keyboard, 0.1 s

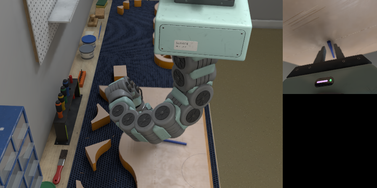R 74 1189 1133, 50 86 -12, 23 0 97, 34. Base. Camera 1269, 0 64 77, 100 0 0

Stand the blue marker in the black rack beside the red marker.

> d2 f4
